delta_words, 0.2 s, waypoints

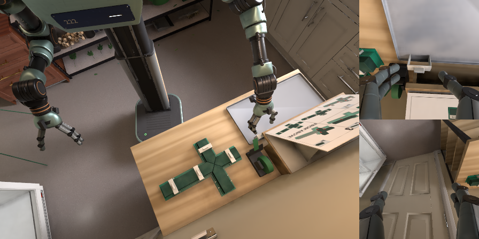R -531 697 180, 6 80 -60, 98 8 20, 126, tips 0 -75 146, 12 74 147, -12 74 147. L 328 847 289, 20 88 -43, 90 1 43, 79, tips 0 48 145, 12 -48 146, -12 -48 146. Base. Camera 943, -7 93 36, 100 7 0

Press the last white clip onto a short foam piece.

R right 0 cw 1i500500500m500500500 L down 4 near 2 open 1t500500500i500500500 B500500500
